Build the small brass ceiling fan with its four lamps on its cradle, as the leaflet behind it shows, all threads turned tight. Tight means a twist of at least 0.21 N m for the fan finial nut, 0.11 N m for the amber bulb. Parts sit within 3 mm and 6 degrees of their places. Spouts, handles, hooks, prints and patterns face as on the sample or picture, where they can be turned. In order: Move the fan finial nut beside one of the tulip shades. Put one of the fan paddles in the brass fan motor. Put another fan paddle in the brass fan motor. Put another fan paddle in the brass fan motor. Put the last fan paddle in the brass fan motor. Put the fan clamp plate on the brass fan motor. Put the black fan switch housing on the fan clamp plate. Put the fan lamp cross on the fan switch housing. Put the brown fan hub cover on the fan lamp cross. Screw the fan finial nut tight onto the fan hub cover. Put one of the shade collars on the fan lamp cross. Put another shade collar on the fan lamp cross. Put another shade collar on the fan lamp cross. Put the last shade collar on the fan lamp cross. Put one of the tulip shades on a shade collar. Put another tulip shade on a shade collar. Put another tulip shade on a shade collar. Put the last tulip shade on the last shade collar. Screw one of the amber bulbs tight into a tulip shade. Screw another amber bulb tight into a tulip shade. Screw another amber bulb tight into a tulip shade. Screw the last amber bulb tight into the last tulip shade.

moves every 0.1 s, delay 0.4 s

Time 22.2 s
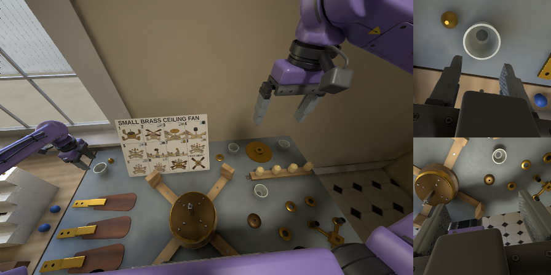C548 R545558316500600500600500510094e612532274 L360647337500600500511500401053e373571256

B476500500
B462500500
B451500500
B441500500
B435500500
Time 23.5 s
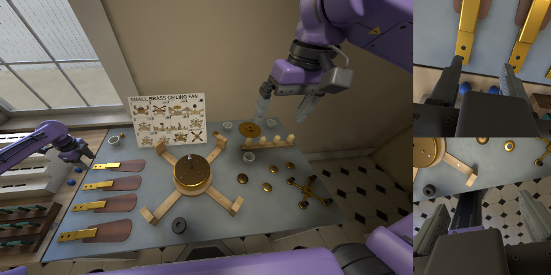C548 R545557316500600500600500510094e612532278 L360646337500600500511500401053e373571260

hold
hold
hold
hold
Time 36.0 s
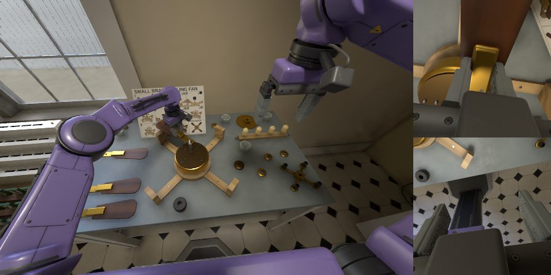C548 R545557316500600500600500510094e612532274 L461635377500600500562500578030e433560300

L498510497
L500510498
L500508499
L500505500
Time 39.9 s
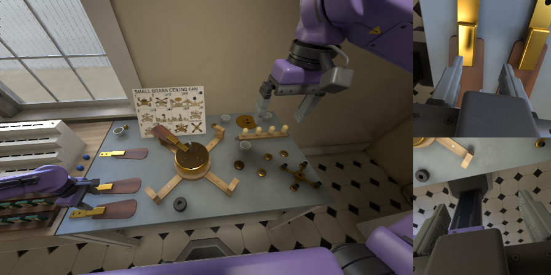C548 R545557316500600500600500510094e612532275 L380655294501600500494500600051e379538238

L500500500500500501500
hold
hold
L504502501
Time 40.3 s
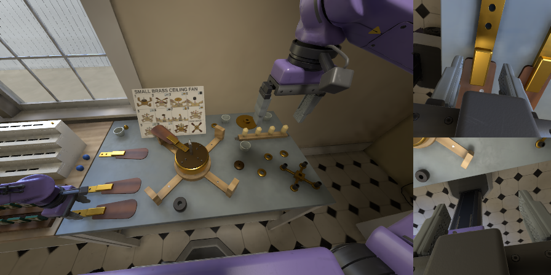C548 R545557316500600500600500510094e612532275 L375657288501600500489500599051e382534239

L509506501e504498512
L515512502e507498523
L519518502
L517522502500499500500
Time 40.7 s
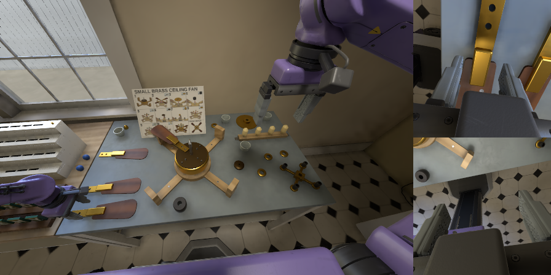C548 R545557316500600500600500510094e612532274 L374657288500600500489500599051e382534239

L512523501
L505518501
L502512500
hold
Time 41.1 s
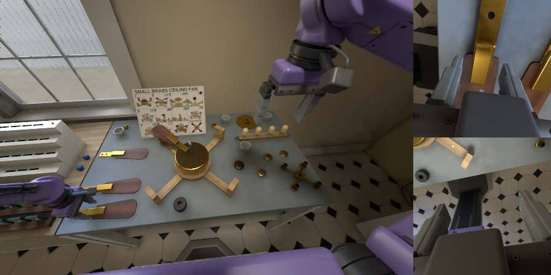C548 R545557316500600500600500510094e612532275 L380661289500600500489500599051e384533246

L500502500500500500460
L500500500500500500460
L500500500500500500460
L500500500500500500490
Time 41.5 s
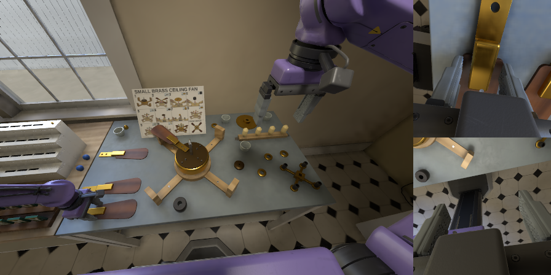C548 R545557316500600500600500510094e612532274 L382667289500600499488501599051e384536253

L500499500500500500490
L501493500500501500490
L503486502500503500500
L510474507500508500500e505486485
L519465513500515500500e507483482
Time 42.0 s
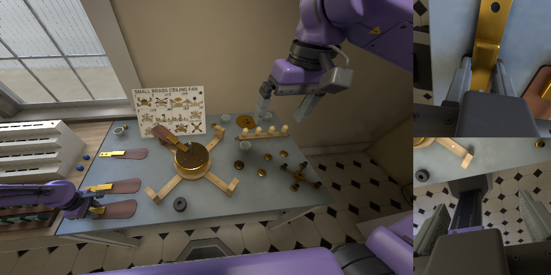C548 R545557316500600500600500510094e612532274 L382667289500600499488501599030e384537253

L530460520500524500500
L537460525500530499500
L541461529500534499500
L542462530500535499500e503495495
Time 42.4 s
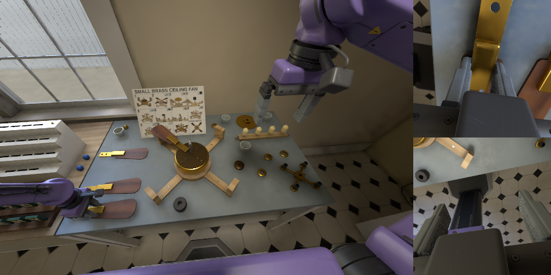C548 R545557316500600500600500510094e612532274 L383663290500600499492501600030e385534251

L542463530500535500500e501498499
L542466529500535499500
L542474529500534499500
L542482529500534499500
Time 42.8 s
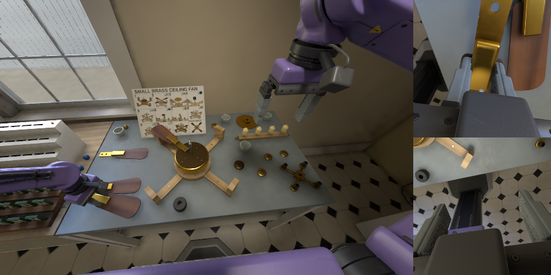C548 R545557316500600500600500510094e612532275 L394649298500600499525501597030e388528247

L542490529500534499500
L543493530501535499500e506510530
L543495530501535499500e508511532
L542495529501535499500e511511533
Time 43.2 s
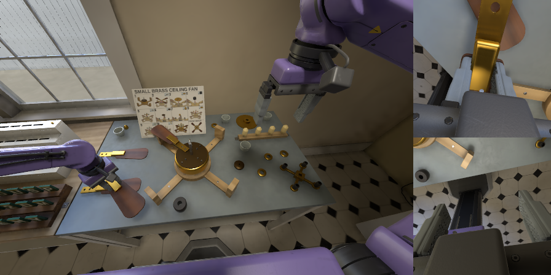C548 R545557316500600500600500510094e612532275 L409637309500600499563501577030e389528249

L542495529500535499500e515510533
L542495529500535499500e517511533
L543495530500535499500e519512532
L542496529501535500500e520513531
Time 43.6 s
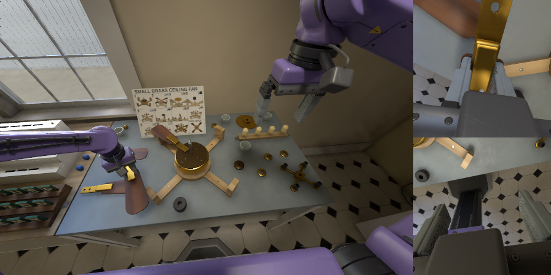C548 R545557316500600500600500510094e612532274 L424634319500600499590500544030e392530259

L542497529501534500500
L542498529501534499500
L541499529500533499500
L539499527500532499500
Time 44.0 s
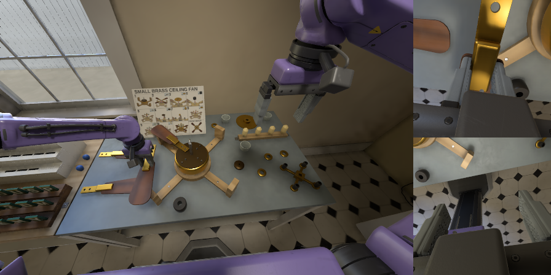C548 R545557316500600500600500510094e612532274 L438632330500600499600500502030e398534271

L531500522501526500500
L522500515501518500500
L511500508501509500500
hold
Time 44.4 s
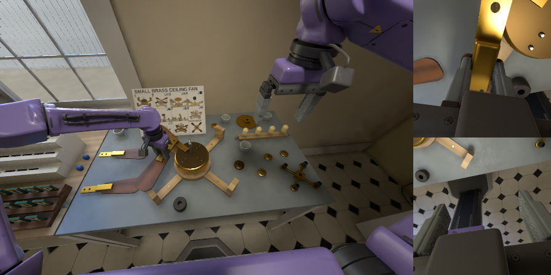C548 R545557316500600500600500510094e612532274 L453631340500600499592500461030e406539282

L500500500500501500500
hold
hold
L497500495e493501498
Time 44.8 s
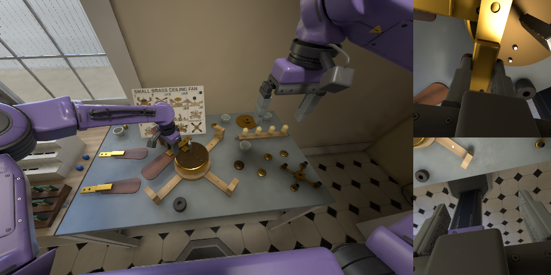C548 R545557316500600500600500510094e612532274 L462631346500600500579500438030e413542288

L493500489
L486502479
L482503471
L481505464
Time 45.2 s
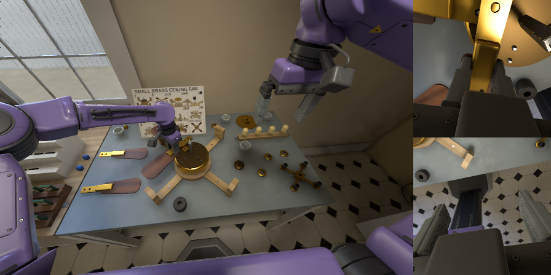C548 R545557316500600500600500510094e612532274 L463632347500600500578500438030e413542288

L485506463
L494508465e485496486
L504510469
L510511476
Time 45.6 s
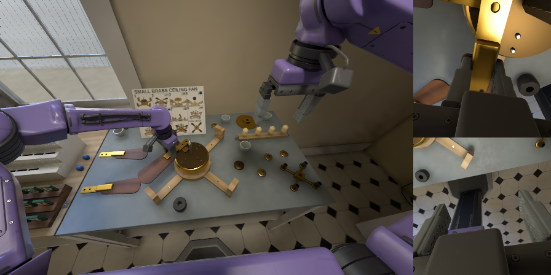C548 R545558316500600500600500510094e612532274 L459633341500600500578500438030e407542285

L512510483
L510510489
L507510493
L503510497
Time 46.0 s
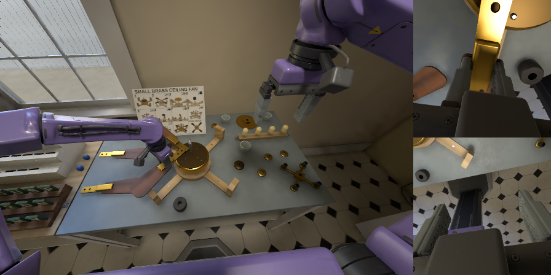C548 R545557316500600500600500510094e612532275 L456635328500600500578500438030e402539279

L501509499
L500507500
L500505500
hold
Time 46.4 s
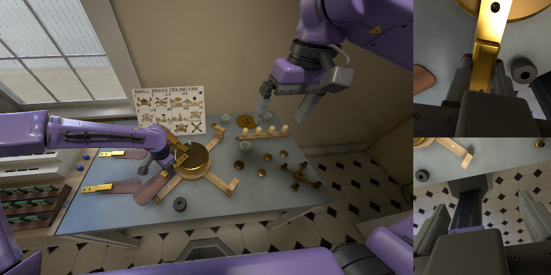C548 R545557316500600500600500510094e612532274 L459639324500600500578500438030e403539280

hold
hold
L500500500500500500522
hold
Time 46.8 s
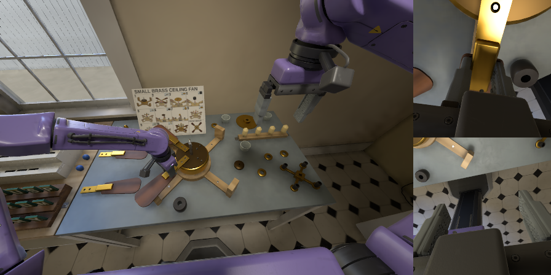C548 R545557316500600500600500510094e612532274 L460642323500600500578500438030e404540282

hold
hold
hold
hold
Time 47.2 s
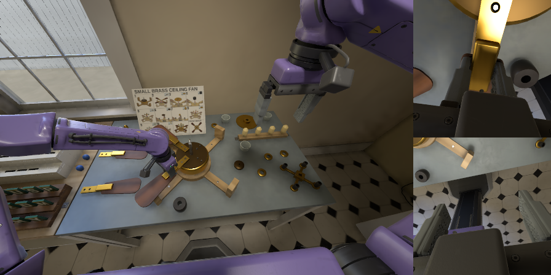C548 R545557316500600500600500510094e612532274 L460642323500600500578500438046e405540282

L499497499
L499491499
L493483499500501500500e489496490
L483478499500504500500
L466480497500508500500
L448488496500512500500
L435499494500515500500e452518461
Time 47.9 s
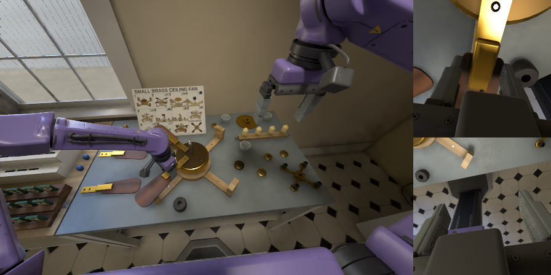C548 R545557316500600500600500510094e612532274 L460641323500600500578500438052e404539281

L428508493500516500500e451527458
L426515493500517500500e454533456
L426518493500517501500e461535457
L426519494500517501500e467537457
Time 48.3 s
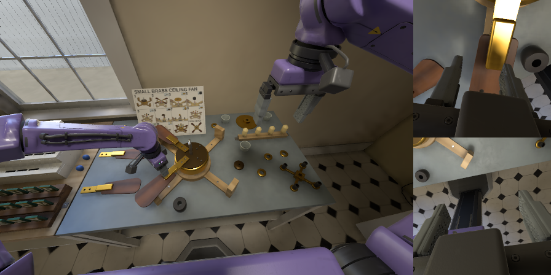C548 R545558316500600500600500510094e612532274 L450635322500600500573500432052e395539273

L426519493500517501500e473538458
L426520493500517501500e478538459
L425520493500517501500e483537462
L425520493500517501500e488534466
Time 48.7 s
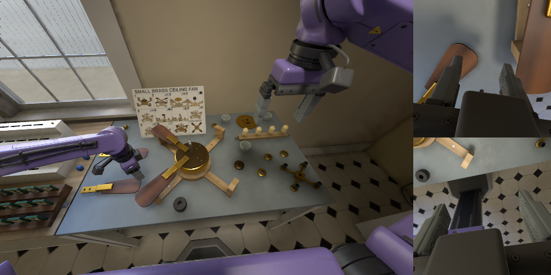C548 R545557316500600500600500510094e612532274 L428638320501600500560500420052e379550258

L425520493500517501500e492531472
L428520494500517501500
L431520494500516502500
L441518495500513502500
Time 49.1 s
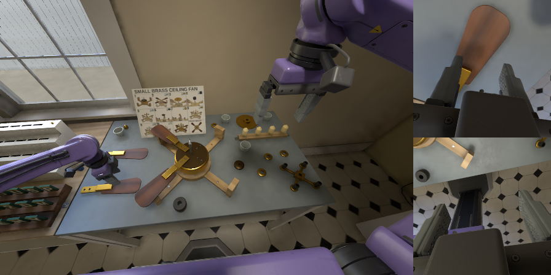C548 R545557316500600500600500510094e612532274 L399645317501600500540500408052e370563243

L457515496500510501500
L474510498500506501500
hold
hold
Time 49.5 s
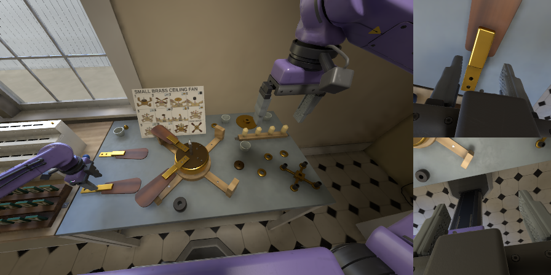C548 R545557316500600500600500510094e612532275 L374652315501600500520500402052e368572235

hold
hold
hold
L504502500
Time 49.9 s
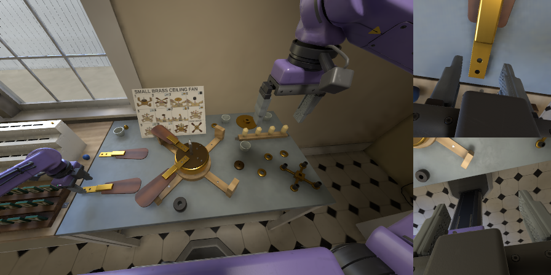C548 R545557316500600500600500510094e612532274 L363657313501600500511500401052e368573235

L510503501
L520506502
L528509503
L532513504
L531516503
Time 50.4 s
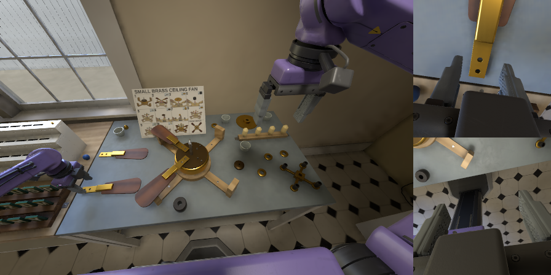C548 R545557316500600500600500510094e612532275 L363657313500600500511500401052e368573235

L523518503
L515520501
L507517501
L503511500
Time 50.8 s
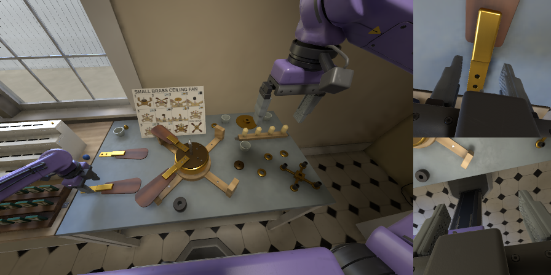C548 R545557316500600500600500510094e612532275 L371660314500600500511500401052e369571238

L500505500
L500502500500500500460
L500500500500500500460
L500500500500500500460
